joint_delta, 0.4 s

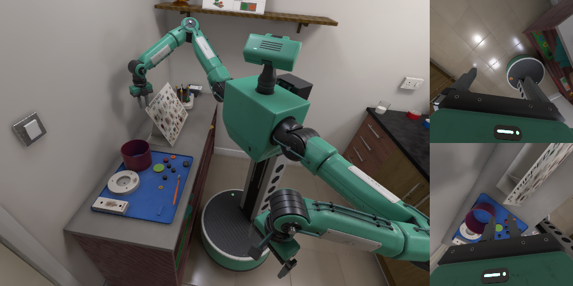R joints -5 124 -8 114 -62 67 -82, 441 -506 308, -1 -1 -100, -99 -15 1, 27. L joints 4 88 11 126 98 -104 37, 390 448 313, 0 0 -100, 0 -100 0, 110. Torso joints 660. Base. Camera 675 564 900, -44 -64 -63, -85 52 7

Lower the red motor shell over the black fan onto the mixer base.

R248568711432529443470500 L501498501500500498500500 B500500500
